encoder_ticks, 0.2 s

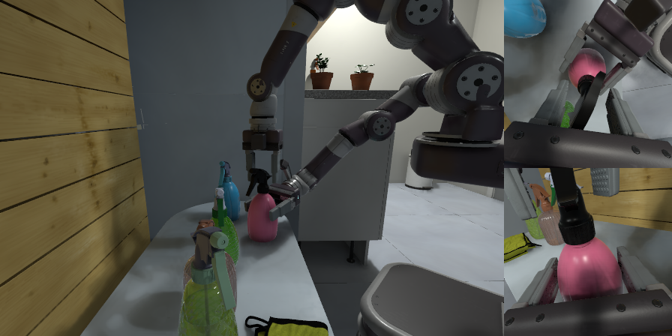R joints -42 84 33 21 -62 -55 -143, 426 361 538, 0 99 -17, 100 0 0, 80. L joints 24 36 7 104 0 33 90, 426 352 628, -2 -1 -100, -91 -41 2, 55. Torso joints 419. Camera 15 823 786, 68 -71 -21, -72 -69 0
1569,3006,2419,2290,1338,1419,417,80,2320,2462,2126,3235,2047,2428,3076,55,419

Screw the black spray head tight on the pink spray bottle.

1569,3006,2420,2290,1338,1418,417,74,2320,2488,2145,3231,2049,2378,3079,55,419
